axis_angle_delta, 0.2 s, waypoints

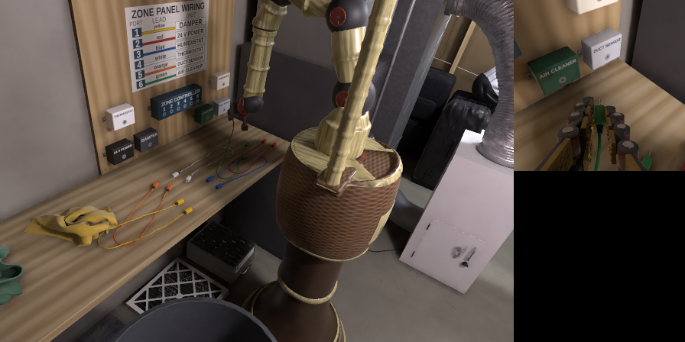R 587 -179 1020, 64 -49 -60, -61 -79 1, 13. Base. Camera -228 1006 1738, 39 -72 -58, -83 -55 12

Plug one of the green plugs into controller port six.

position: 1.2 1.8 1.9; rotation: 0.03 -0.04 1.00 9.0; gripper: 0.0
base: 0.0 0.0 0.0
